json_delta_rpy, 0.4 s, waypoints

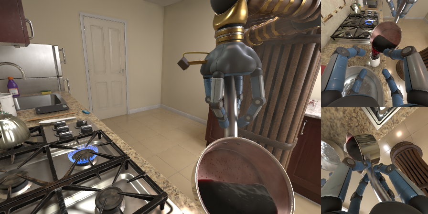R 691 131 1211, 0 17 -99, -100 -8 -1, 17, tips 0 -28 177, 8 0 177, -3 9 178, -26 0 178. L 808 409 1168, 5 -87 -50, -68 -39 62, 79, tips 0 50 179, 49 0 179, 0 -49 179, -50 0 179. Camera 1064 300 1353, -62 -73 -30, -77 64 3

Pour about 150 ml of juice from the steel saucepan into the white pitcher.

{"right": {"position": {"x": 3.0, "y": 4.6, "z": 8.0}, "rotation": {"roll": 0.6, "pitch": -0.3, "yaw": -0.1}, "grip": 0.01, "thumb": {"thumb_x": 3.0, "thumb_y": 17.0, "thumb_z": -9.0}, "index": {"index_x": -40.1, "index_y": 5.1, "index_z": -38.4}, "middle": {"middle_x": -2.7, "middle_y": -41.4, "middle_z": -38.5}, "ring": {"ring_x": 25.8, "ring_y": -10.3, "ring_z": -13.9}}, "left": {"position": {"x": -1.1, "y": -0.2, "z": 1.0}, "rotation": {"roll": 0.1, "pitch": 0.0, "yaw": 0.0}, "thumb": {"thumb_x": 0.0, "thumb_y": 0.2, "thumb_z": 0.0}, "index": {"index_x": 0.3, "index_y": 0.0, "index_z": 0.1}, "middle": {"middle_x": 0.0, "middle_y": -0.4, "middle_z": 0.1}, "ring": {"ring_x": 0.2, "ring_y": 0.0, "ring_z": 0.1}}}
